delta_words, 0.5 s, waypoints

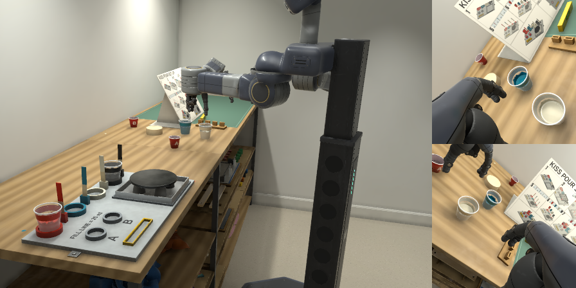R 141 365 1949, 0 100 0, -98 0 18, 84, tips 15 -3 124, 24 96 126, 7 96 125, -10 40 66, -21 39 60. L -67 395 1811, 1 100 0, 72 -1 -69, 84, tips 15 3 125, 23 -96 126, 6 -96 126, -10 -41 66, -21 -39 60. Base. Camera 538, 1 29 96, 100 -4 0

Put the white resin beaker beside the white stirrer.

R right 0 ccw 1 open 1t500500500i500500500m500500500r500501499l500500500 L right 35 down 32 away 49 cw 5 open 1t500500500i500500500m500500500r500500500l500500500 B500499500
